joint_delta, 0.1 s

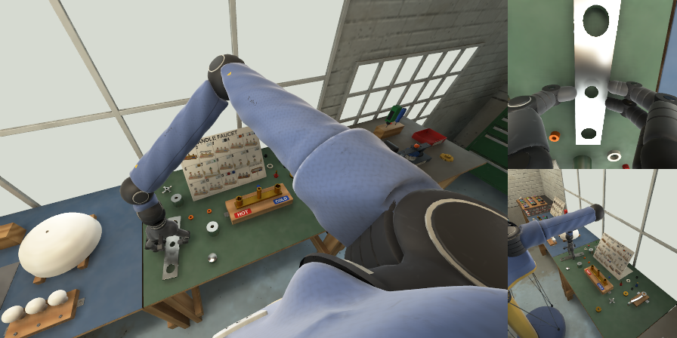R joints 93 11 -127 107 -53 -8 115, 613 38 13, 1 2 -100, 38 93 3, 46, tips 0 -36 161, 15 32 160, -15 32 160. Torso joints 862. Base. Camera 125 -50 830, 58 -40 -71, -57 -82 0

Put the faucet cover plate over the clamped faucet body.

R502501501502499501501486t500509496i500493498m500491497
